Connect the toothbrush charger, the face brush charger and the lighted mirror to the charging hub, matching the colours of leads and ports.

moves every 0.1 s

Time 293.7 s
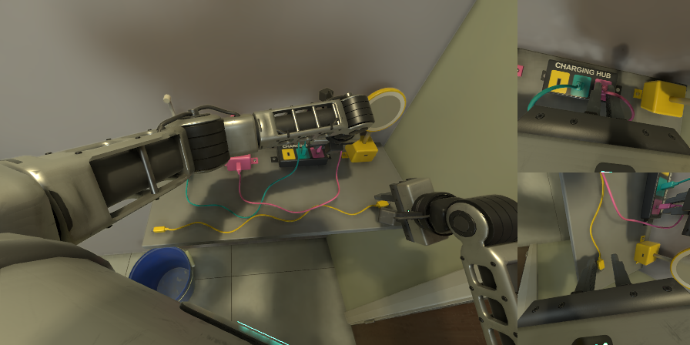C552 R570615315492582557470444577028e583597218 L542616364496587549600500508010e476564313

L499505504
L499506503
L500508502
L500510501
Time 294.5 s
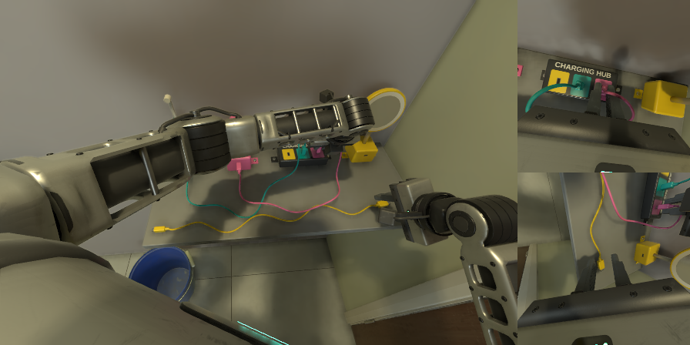C552 R570615315492582557470444577028e583598218 L542616364496587550600500508010e477564313

hold
hold
L500512501
L500515501
L500516501
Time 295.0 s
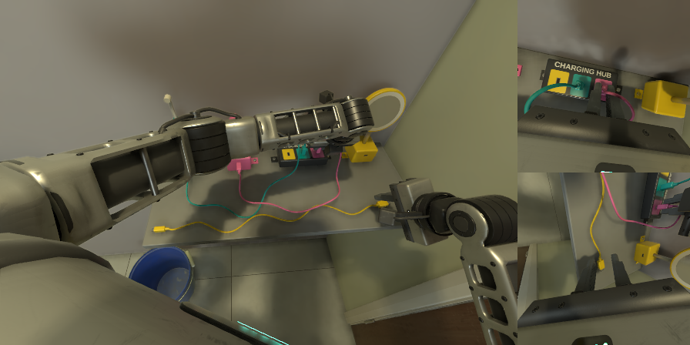C552 R570614315492582557470444577028e584598218 L542617364496586550600500508010e477565313

L500518501
L500518501
L499518501
hold
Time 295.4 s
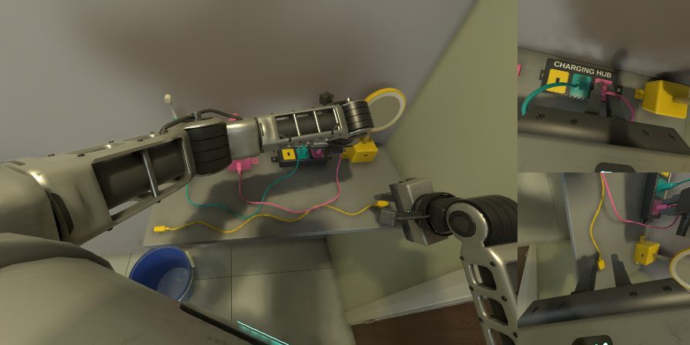C552 R570614315492582557470444577028e584598218 L542617364496586551600500508010e477565313

hold
hold
L500517501
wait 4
L500511501
L500505501e497498502
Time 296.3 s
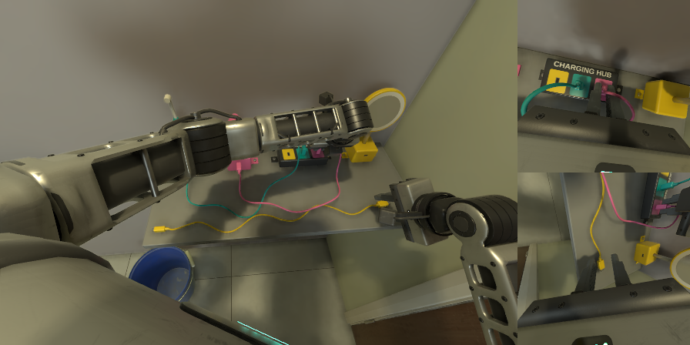C552 R570615315492582557470444577028e583597218 L542617364496586550600500508010e477565313

L500501501
L500498501
hold
hold
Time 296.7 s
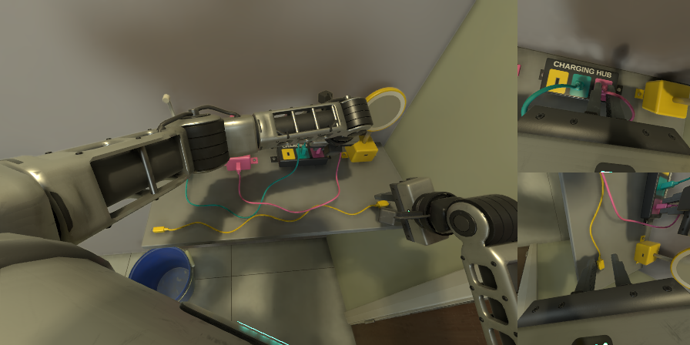C552 R570614314492582557471444577028e583597217 L542617363496587549600500508010e476564313

L500498500500500500517
hold
hold
L500500500
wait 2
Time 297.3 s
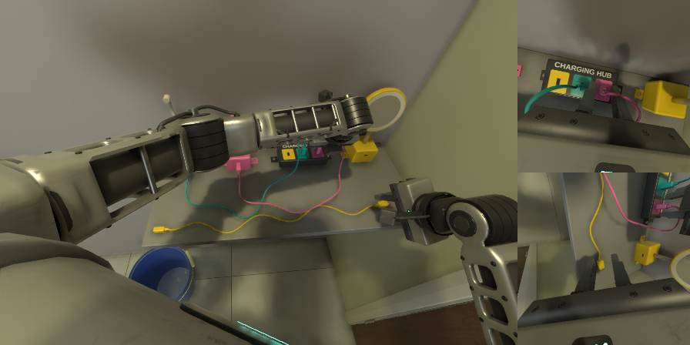C552 R570615314492582557470444577028e583597217 L542617363496587549600500508027e476564313

R506500504493502496500 L501491492500499500500
R512500508487503493500 L502480484500498499500
R514499510485504491500 L501468480499494499500
R513499509485504491500 L498461480499490499500
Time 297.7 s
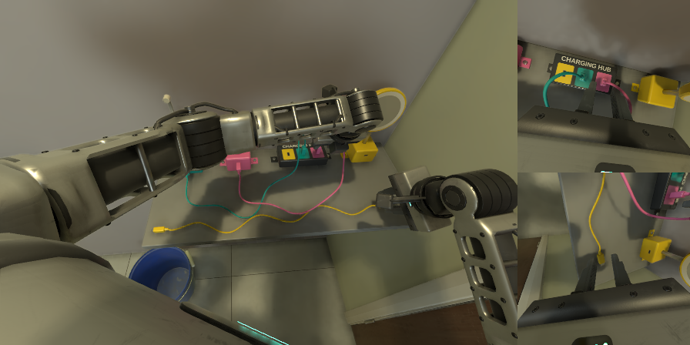C552 R574615317502590544469459586028e585595229 L542609358495587548599499512027e475563314

R513498508485504491500 L489461491498486498500
R514498508485504490500 L477470505498484498500e491489509
R513499509485504490500 L463487514497483498500e479496510
R513499509485504491500 L455501514497483498497e470504508
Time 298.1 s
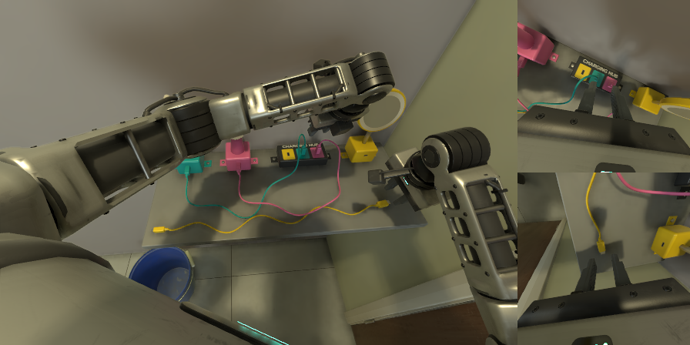C552 R580614321517596522471483594028e585590244 L533596358488589544594496534027e470560318

R511500507488504493500 L451508502497484498500
R508502505491503494500 L450509490498484498500
R504510502495501496500 L450509482498483498500
R502515501498501499500 L451509480498483498500e458513496
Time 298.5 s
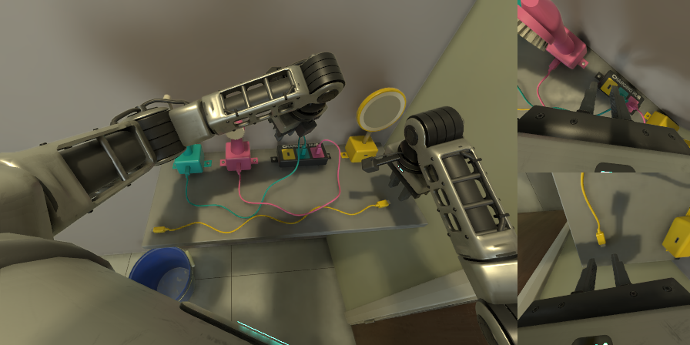C552 R583615323527596508474500597028e584586253 L512600355481591537583494556024e454566318

R501512500499500500500 L451509479498483498500e455502499
L451509479498483498500e452492501
L451510479497483497500e451487500
L451509479497483497500e452485497
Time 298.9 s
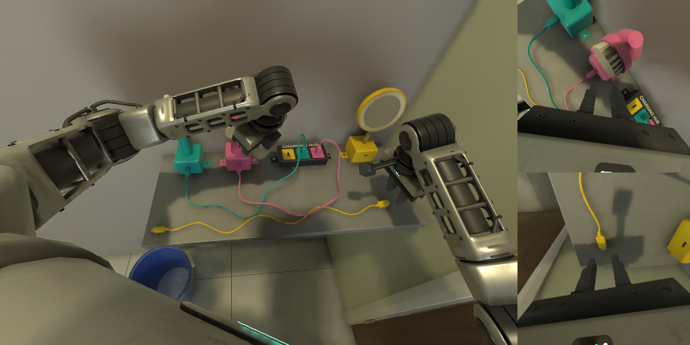C552 R584618323527596507474501597028e583586252 L491603346477593529566493575024e433564317

L451509478497483498500e455489491
L452509478497483498500
L452510478497483497500
L452509479497483497500
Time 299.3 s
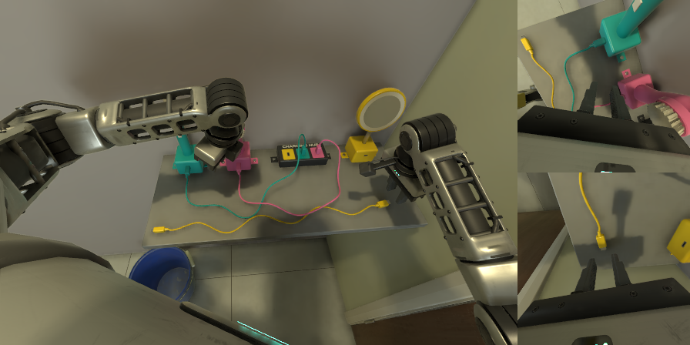C552 R584618323527596507474500597028e583586252 L470607337475595520545494589024e413562310

L453509478497483498500
L454508476497484498500
L458507470498485498500
L464507463498487498500
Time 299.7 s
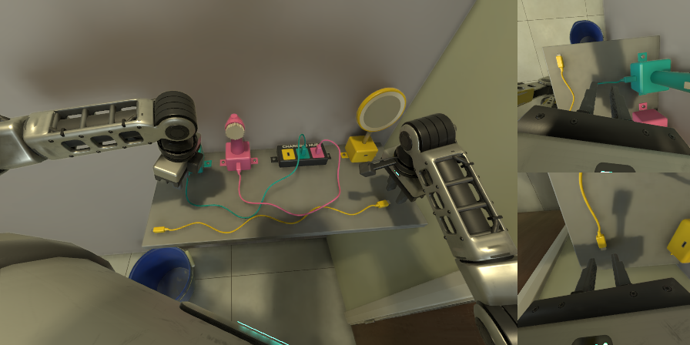C552 R584618323527596507474500597028e583586252 L450611325474596510522496597024e395555298

L472506457498489499500
L478506455498490499500
L485510463498489498500
L491513475498487498500
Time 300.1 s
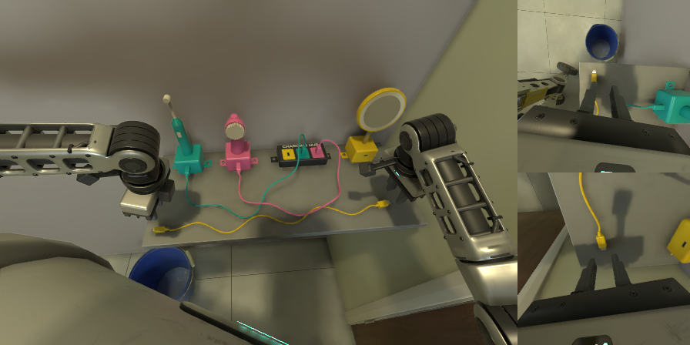C552 R584618323527596507474500597028e583586252 L440614308476597504506498600024e385546289

L496513488498488498500e497503492
L499511496498491499500e499513492
L499507499499495500500e500512494
L500503500500498500500
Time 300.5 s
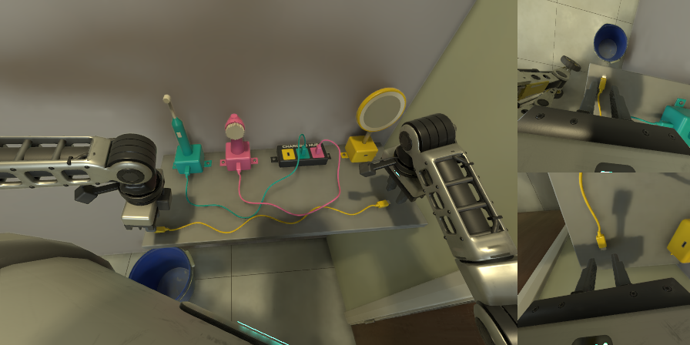C552 R584618323527596507474501597028e583586252 L439619304477597498492500600024e384549285

hold
hold
hold
R500512501 L500511500
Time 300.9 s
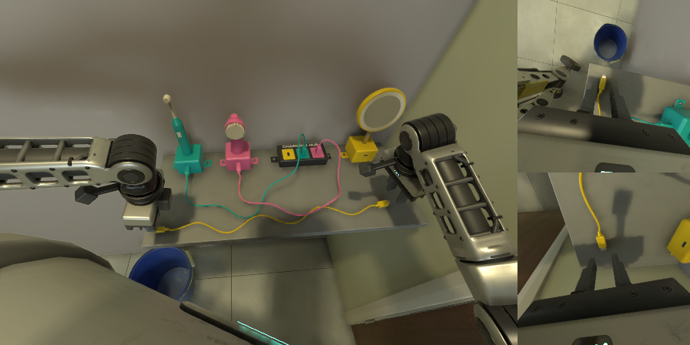C552 R584619323527596507474500597028e583586252 L439619304477597499491499600024e384549285

R500523501 L499521499
R499526500 L499524499
R500521500501501500500 L500521500
R500512500 L501513500
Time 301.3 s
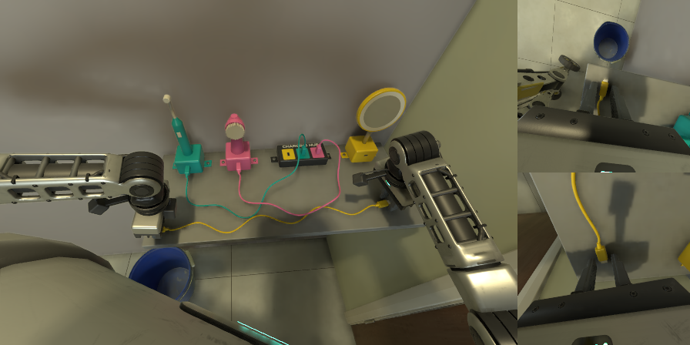C552 R584629324527596507475500597028e581588250 L439629304477597498491500600024e385554285

R500504500500500500500 L500504500
hold
R500500500500500500472 L500500500500500500476
L500500500
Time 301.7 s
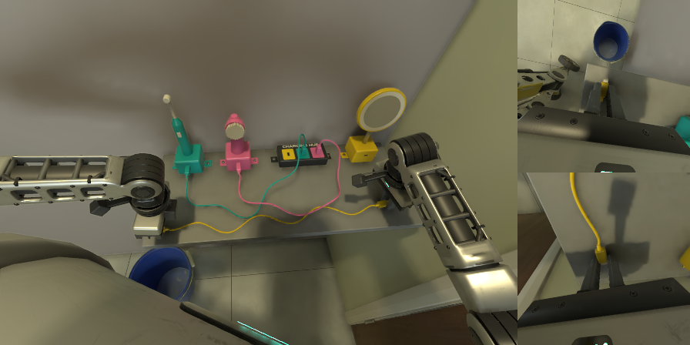C552 R583629324527596507475500597015e581589250 L439629304477597498491500600011e386554285

hold
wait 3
R500488500 L500488500
R498476500500500501500 L503477501500501500500
R490472500500503505500 L517475506500506500500
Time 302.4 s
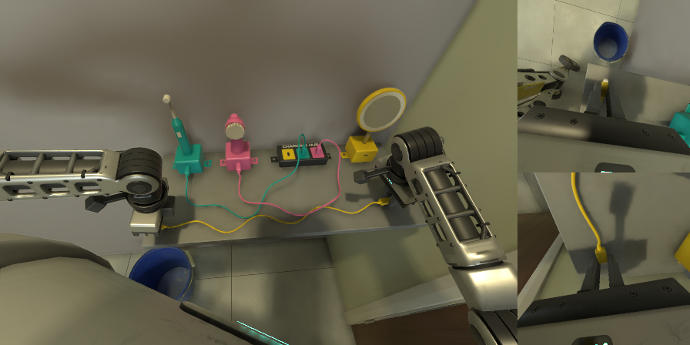C552 R583624324526596507475500597015e582588251 L439624304477597499492499600011e385552285

R480476499500507510500 L532478511499511500500
R473483498500510513500 L541481514499514500500
R470489498501511514500e487503505 L544485514500515500500
R469493498501511515500 L545486515501515500500
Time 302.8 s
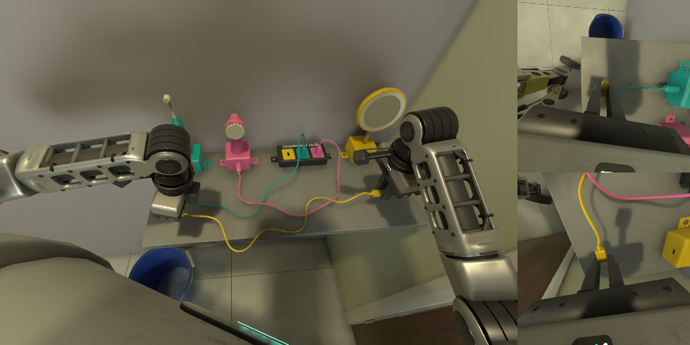C552 R573616323510599506488496599015e577588254 L455616310478597502511500599011e397566293

R470494499501510515500 L545486515500516500500e544519528
R470494499500510515500e485504501 L545486515500516500500e543506531
R469494499500511514500e487504500 L545487514500516500500e541495533
R469494499501511514500e487505498 L544487514500515499500e539490530
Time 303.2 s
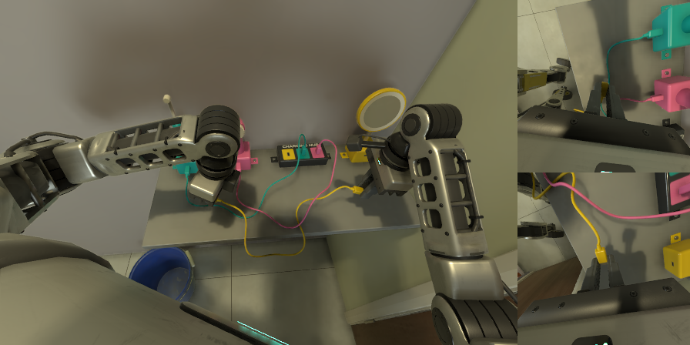C552 R559613322489599506505494600015e571590254 L475610316478597508534500594011e416570307

R470493499501510515500e488505496 L541487513500514499500e537489525
R470493499501510515500e491505496 L533490510500511499500e529488519
R470493499501511515500e494505494 L523493507500508500500e520487515
R470493499501510514500e494505494 L512497504e510491508
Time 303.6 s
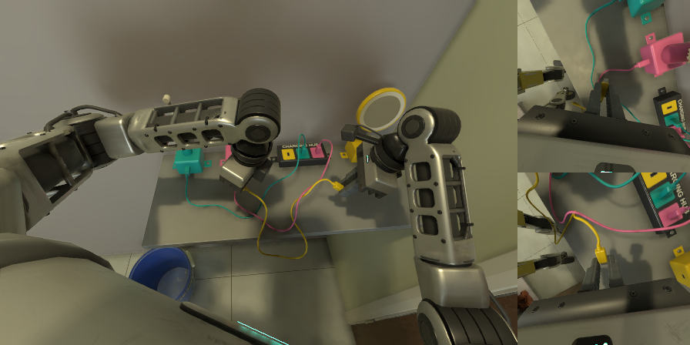C552 R546610322469594511522496597015e567593252 L489605321480597511550500587011e429565316

R472494500500509514500e495505493 L504499501500501499500
R478495500500508511500e496504494
R485496500501506508500e497504495
R492498500e499502497
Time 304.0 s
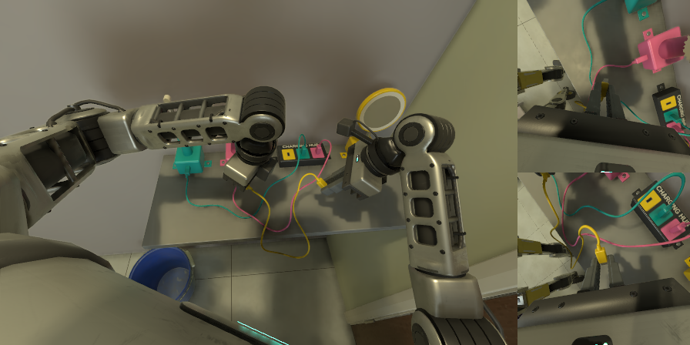C552 R537608322456588516534500594015e565594250 L490605321481598511551500586011e430564316

hold
R500500500500500500500
hold
hold
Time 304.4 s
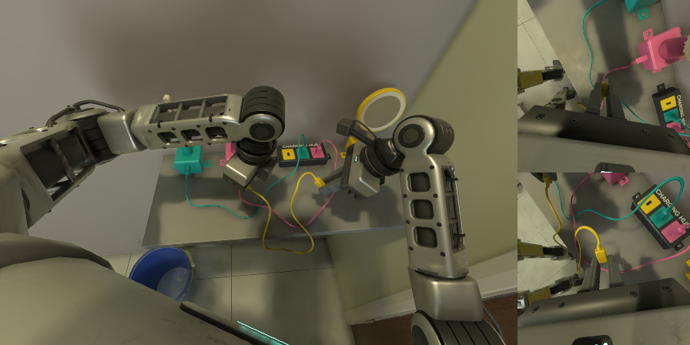C552 R536608322455587517535500594015e565594249 L490605321481598511551500586011e430564316

hold
hold
hold
B500500499
B500500492
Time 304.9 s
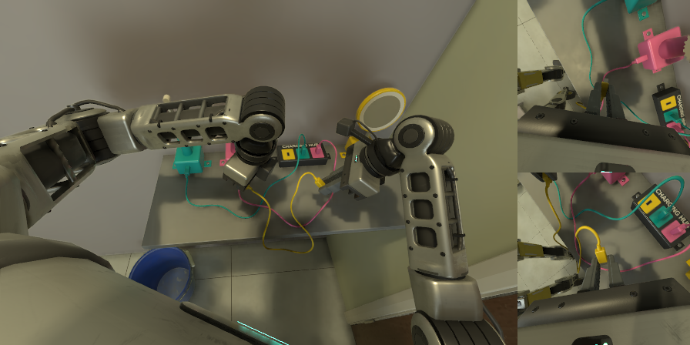C552 R536608322455588517535500594015e565595249 L490605321481598511551500586011e429564316

B500500478
R501499500 B500500461
L501499500 B500500447
R501500499 B500500438
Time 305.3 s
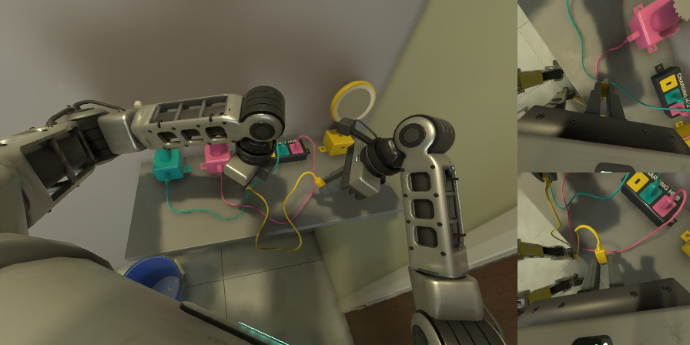C552 R536608322455588517535500594015e564594251 L490605321481598511551500586011e427564315

L501500500 B500500432
R501500500 L501500500 B500500430
R501500500 L501500500500501500500 B500500432
B500500438
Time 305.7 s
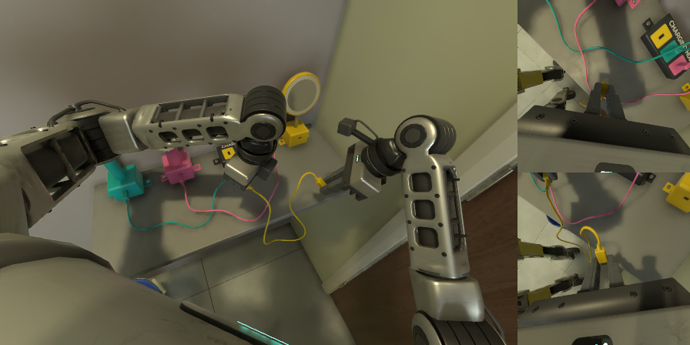C552 R536608321455587517535500594015e564595251 L491605321481598511551500586011e428564315

B500500448
R499500500 L499500500 B500500461
B500500476
R498500500
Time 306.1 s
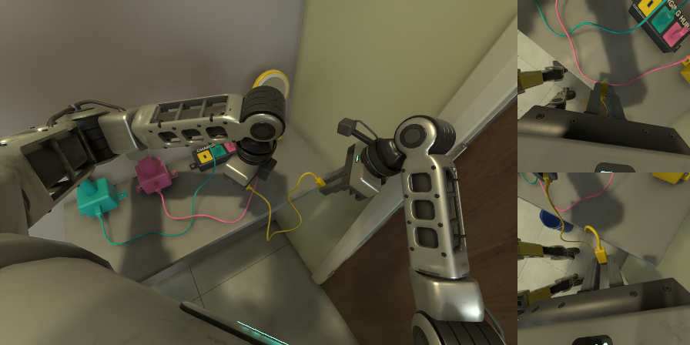C552 R536608321455587517535500594015e565595249 L490605321481597511551500586011e429564316

R498500501 L499500500500499500500
hold
hold
L500500500
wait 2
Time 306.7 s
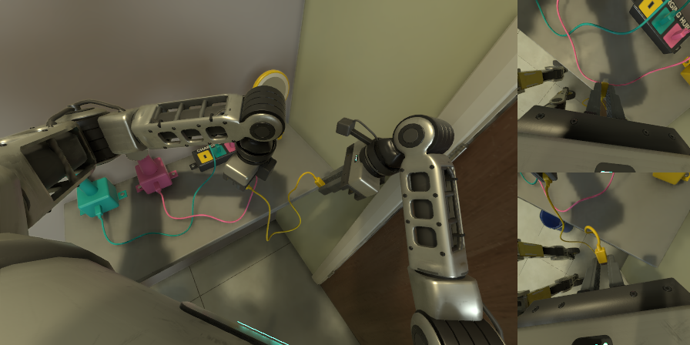C552 R536608322455588517535500594015e565594249 L490605321481597511551500586011e430564316

L507502512502503500500e504490506
L516504526505507499500e509485510
L524506538508511498500e515489509
L528508545510513498500e518494507
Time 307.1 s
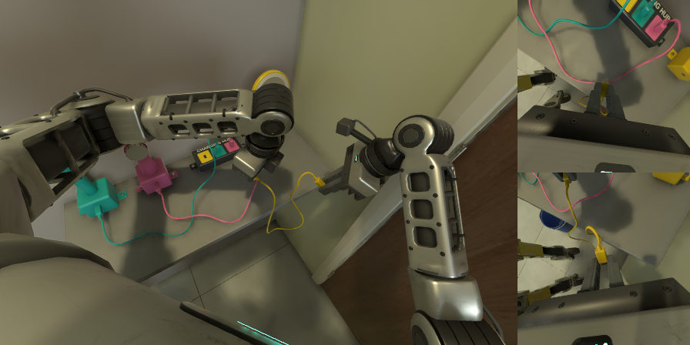C552 R536608322455588517535500594015e565594249 L496607331483597519559494581011e434560319

L530508548510514498500e520494506
L530508549510514498500e520495505
L526509548507515499500
L520510545502516500500
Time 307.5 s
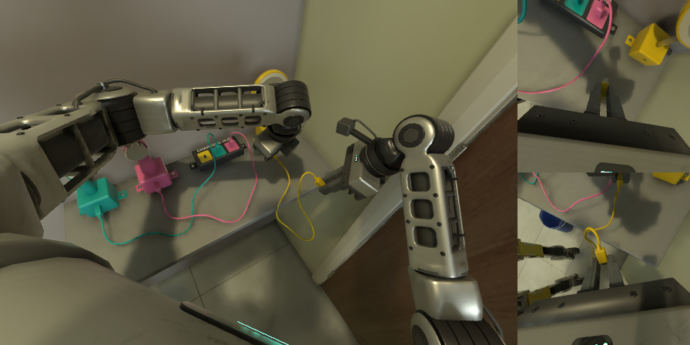C552 R536608322455588517535500594015e565594249 L508610352490594534574484566011e442558322

L508509534495514502500
L497509521490512505500
L493508513489509505500
L493507511490506504500
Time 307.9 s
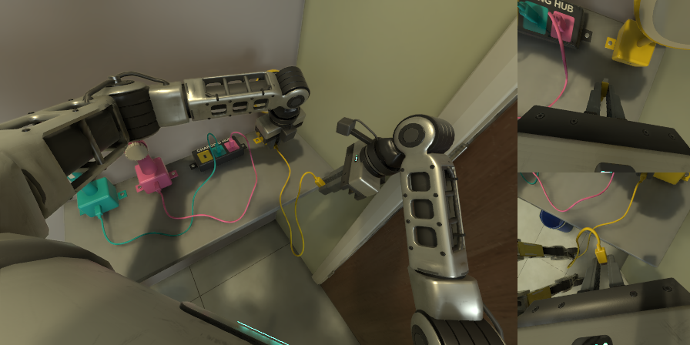C552 R536608322455588517535500594015e565594249 L509614363490596525585495553011e447556323

L498508514
L502508517498501501500
L502506511
L501502504
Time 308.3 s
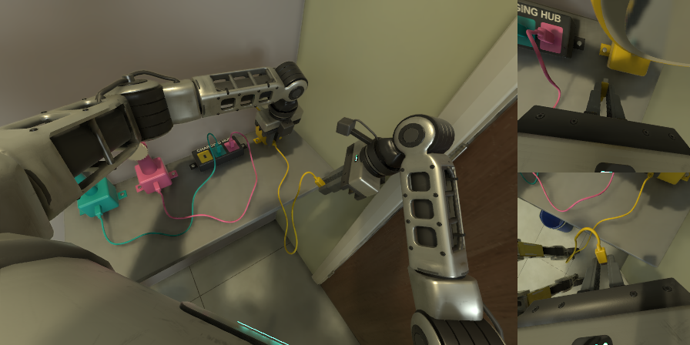C552 R536608322455588517535500594015e565594249 L508617369489597519586500550011e452556323

hold
hold
hold
hold
